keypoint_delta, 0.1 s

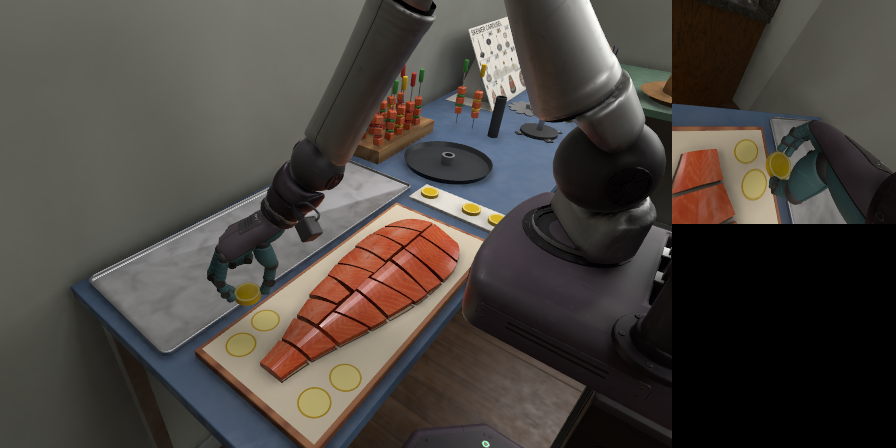R -129 483 503, -1 100 0, -98 -1 -20, 37, tips 15 21 124, 23 73 126, 7 73 125, -10 41 59, -21 40 54. Base. Camera 571, 1 57 82, 100 -2 0

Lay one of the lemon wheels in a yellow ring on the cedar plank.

R492514452482500502514500497t500506499i500497500m500497499r500500500l500500500 B500500500
